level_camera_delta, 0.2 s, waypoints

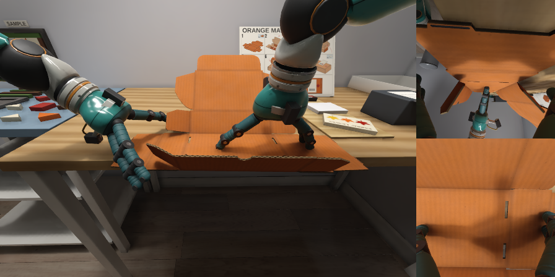R 126 196 279, 1 98 22, 100 -2 5, 126, tips 0 -98 129, 12 94 134, -12 97 132. L -95 178 262, 77 64 3, -1 -3 100, 126, tips 0 102 126, 12 -102 129, -12 -102 129. Base. Head 0 32. Camera 998, 0 53 85, 100 0 0

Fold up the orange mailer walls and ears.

R502512498499496501500t500508506i500500500m500494503 L500499501t500500500i500500500m500500500 B500500500
